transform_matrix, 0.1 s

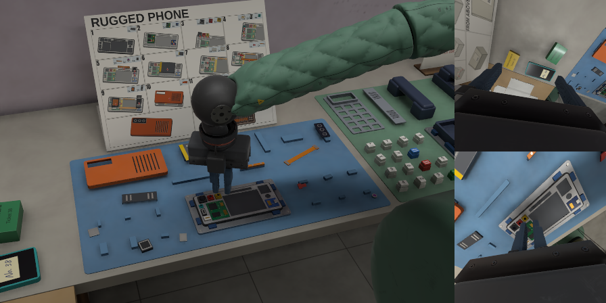R 671 -91 812, -1 -8 -100, -61 -79 7, 13. L 783 423 998, 0 0 -100, 0 -100 0, 110. Camera 34 266 1506, 67 -38 -64, -47 -88 4
right matrix: 0.794 -0.607 -0.015 0.671 -0.606 -0.791 -0.080 -0.091 0.037 0.073 -0.997 0.812; gripper: 0.013
left matrix: 1.000 0.000 -0.002 0.783 0.000 -1.000 0.000 0.423 -0.002 0.000 -1.000 0.998; gripper: 0.110

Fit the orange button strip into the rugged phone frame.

right matrix: 0.510 -0.860 -0.008 0.695 -0.859 -0.509 -0.053 -0.131 0.041 0.034 -0.999 0.812
left matrix: 1.000 0.000 -0.002 0.783 0.000 -1.000 0.000 0.423 -0.002 0.000 -1.000 0.997
